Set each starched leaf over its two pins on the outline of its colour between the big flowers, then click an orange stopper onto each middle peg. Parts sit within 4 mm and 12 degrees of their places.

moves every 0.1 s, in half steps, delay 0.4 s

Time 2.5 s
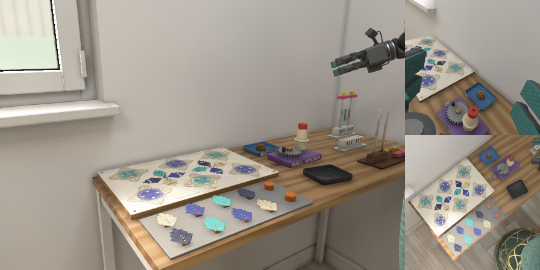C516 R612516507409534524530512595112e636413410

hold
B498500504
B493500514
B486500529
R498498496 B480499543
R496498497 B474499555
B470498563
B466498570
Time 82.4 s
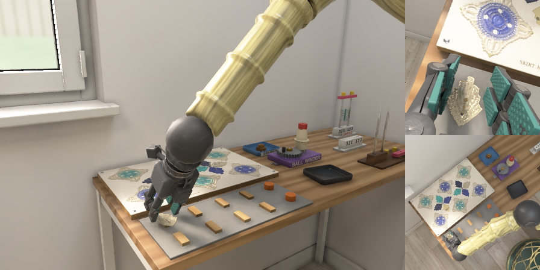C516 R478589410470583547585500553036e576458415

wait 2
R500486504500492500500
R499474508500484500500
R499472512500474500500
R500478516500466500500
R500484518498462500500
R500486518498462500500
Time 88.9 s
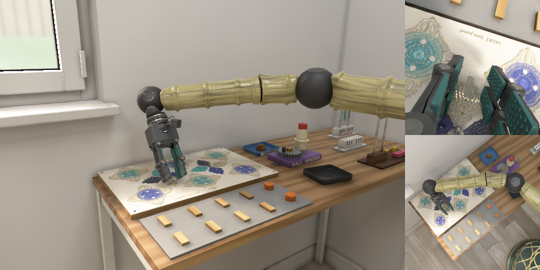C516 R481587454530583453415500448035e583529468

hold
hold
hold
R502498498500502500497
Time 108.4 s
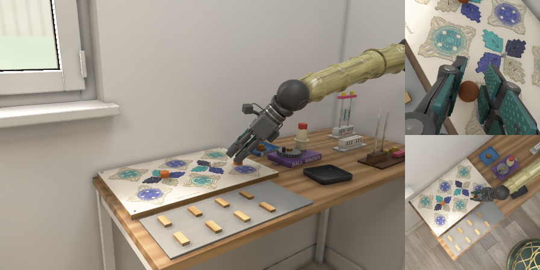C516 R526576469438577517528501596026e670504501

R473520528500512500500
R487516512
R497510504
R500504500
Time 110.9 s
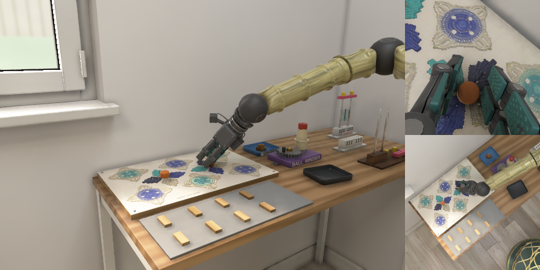C516 R507587488445576534551499586036e649507499

hold
R500498500500500500475
R500498498
hold
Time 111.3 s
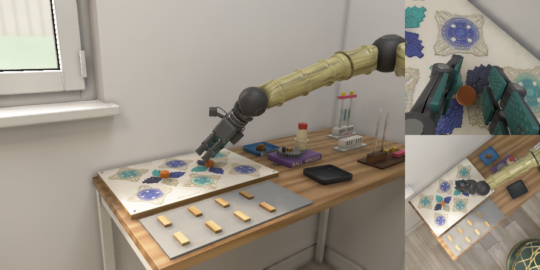C516 R507582488445576534551500586036e650505499

hold
hold
R498510500
R496520500
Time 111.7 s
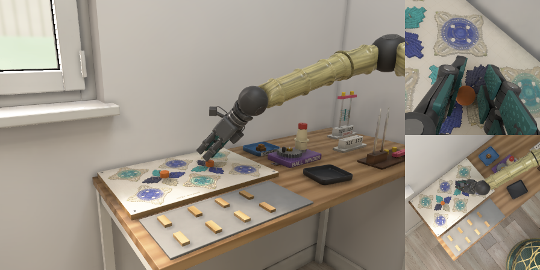C516 R507582489445576534551500586027e650504499

R496524500
R496526500
R494528503
R494532503
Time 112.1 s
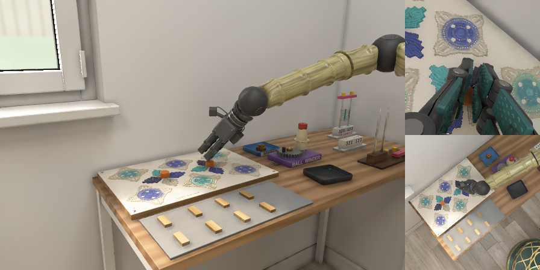C516 R507583489445576534551500586011e650505499

hold
R494530503
R496520502
R500506500
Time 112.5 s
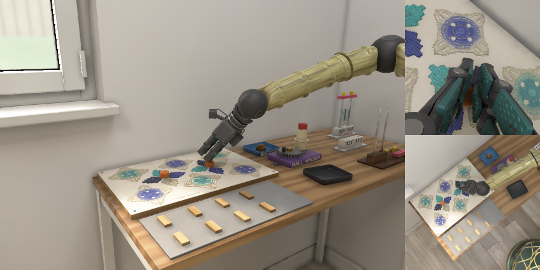C516 R506584489444576534551499586012e649505499

R502496500
R502488498500500500525
R500486498
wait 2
R500502500
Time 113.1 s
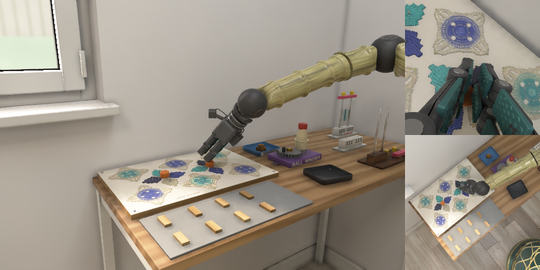C516 R506584489445576533551499586011e649505499

R502514498
R503524496
R502520498e500516504
R500510500
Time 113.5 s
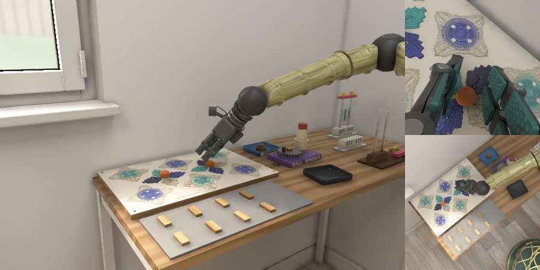C516 R506582489445576534551499586037e650504499

hold
hold
R502500498500500500478
hold
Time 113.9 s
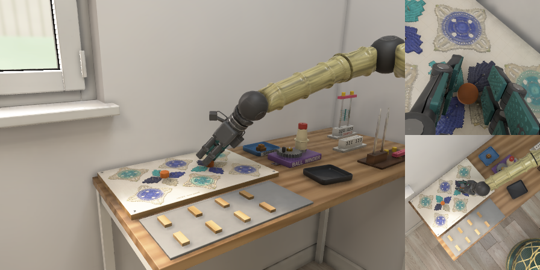C516 R507586488445576534551499586037e649506499

hold
hold
R500498500
R500496500
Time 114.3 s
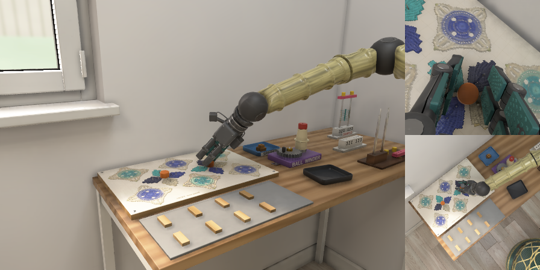C516 R507586488445576534551499586032e650507499

R500494500
R500492498
hold
hold
R500492498500500500518
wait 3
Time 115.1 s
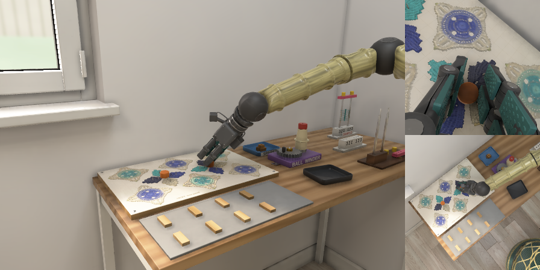C516 R507586488445576534551499586026e650507499

R502492500
R507468495
R518444486500500500540
R533430476500500500540
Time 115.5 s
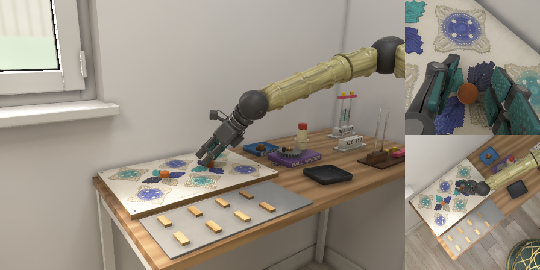C516 R507585488445576534551499586044e650506499

R548428466500500500540
R559430458500500500540
R567436455500500500527
R571442453
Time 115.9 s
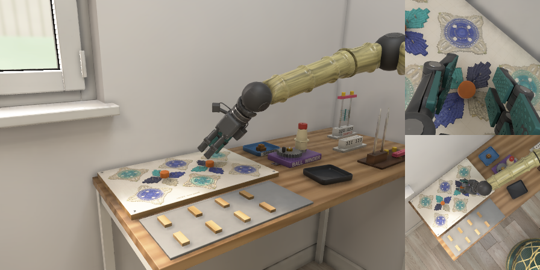C516 R510577486445576533551500586058e652503499

R569452453e556492499
R561460456e546496498
R550470464e536496498
R537478473e526494497
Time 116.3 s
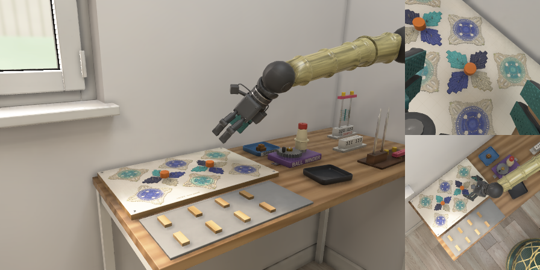C516 R523562478444576534551500586112e665498499

R524488481e516498498
R513494490
R505498495
hold
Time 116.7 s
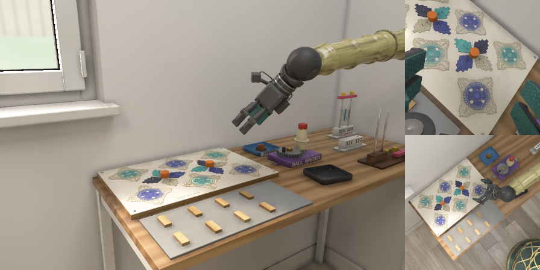C516 R535554469444576533551500586112e676496498

hold
hold
hold
hold
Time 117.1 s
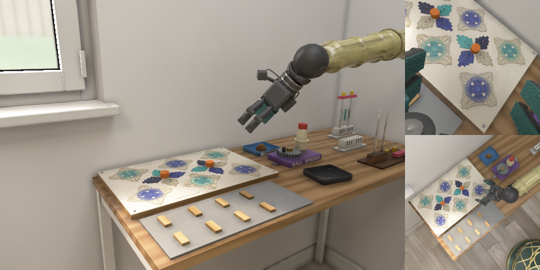C516 R538553467444576533551500586112e678496498

hold
hold
hold
hold
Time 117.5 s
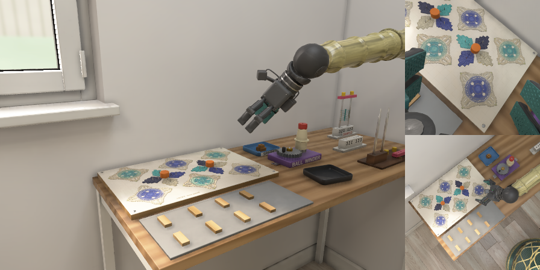C516 R538553467445576533551500586112e678496498

hold
hold
hold
hold
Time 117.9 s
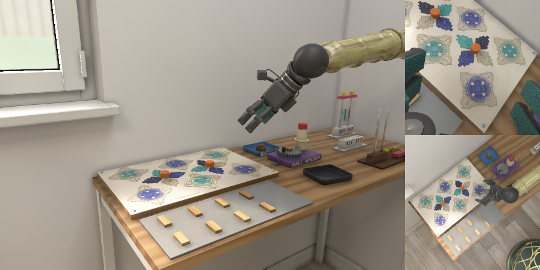C516 R538553467445576533551500586112e678496498

done
